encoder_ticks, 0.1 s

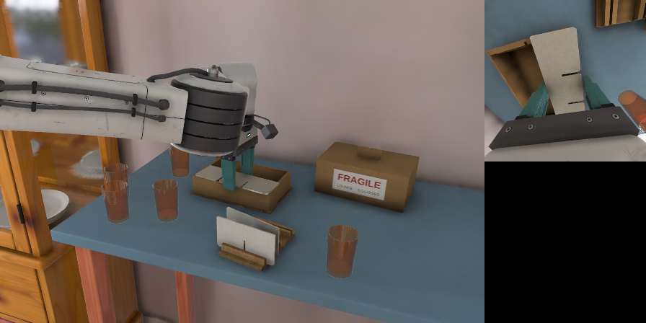R joints 54 79 -94 89 78 -86 -49, 900 -158 55, 0 0 -100, -100 9 0, 67. Torso joints 408. Base. Camera 136 -533 461, 83 40 -39, 43 -90 0
2657,2942,980,3062,2940,1069,1495,67,408,0,0,2048

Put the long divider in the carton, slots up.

2657,2943,980,3062,2941,1068,1495,60,408,0,0,2048
